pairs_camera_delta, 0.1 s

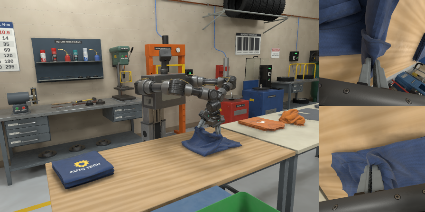R 411 191 1529, 24 92 30, -84 36 -41, 4. L 311 163 1707, -53 83 -16, -69 -54 -48, 7. Base. Camera 621, -3 -98 -19

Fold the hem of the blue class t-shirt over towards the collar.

R: position x=-2 y=+0 z=-2 grip=-1 | L: position x=-1 y=+0 z=-1 grip=-3 | base forward=+0 left=+0 turn_left=+0.3
